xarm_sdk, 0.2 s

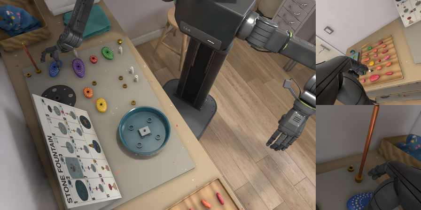R 515 -543 82, 44 4 -90, 8 -100 0, 81, tips 12 -10 103, 20 89 104, 5 89 105, -9 34 55, -18 33 50. L 379 423 325, 0 0 -100, -100 0 0, 81, tips 13 10 103, 18 -89 104, 3 -90 105, -11 -90 102, -24 -88 86. Base. Camera 884 227 1068, -43 -21 -88, -55 83 7
right.set_servo_cartesian([515.4, -543.0, 81.9, -179.9, -26.1, 4.7])
right.set_gripper_position(850)
right.move_thumb(12.5, -10.2, 103.3)
right.move_index(19.8, 88.9, 104.2)
right.move_middle(5.3, 89.3, 105.3)
right.move_ring(-8.7, 33.6, 55.5)
right.move_little(-18.1, 33.0, 49.9)
left.set_servo_cartesian([378.5, 423.3, 324.8, 179.9, -0.1, -90.0])
left.set_gripper_position(850)
left.move_thumb(12.6, 10.4, 103.3)
left.move_index(17.7, -89.1, 104.2)
left.move_middle(3.3, -89.6, 105.2)
left.move_ring(-10.5, -90.1, 102.1)
left.move_little(-23.7, -87.9, 85.7)
base.move(0.0, 0.0, 0.0)

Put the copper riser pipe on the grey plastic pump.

right.set_servo_cartesian([530.3, -598.5, 68.6, -180.1, -29.3, -10.7])
right.set_gripper_position(846)
right.move_thumb(12.6, -10.3, 103.6)
right.move_index(19.8, 89.0, 104.1)
right.move_middle(5.3, 89.8, 105.2)
right.move_little(-17.7, 33.0, 49.8)
left.set_servo_cartesian([378.5, 423.5, 324.8, 179.9, -0.1, -90.0])
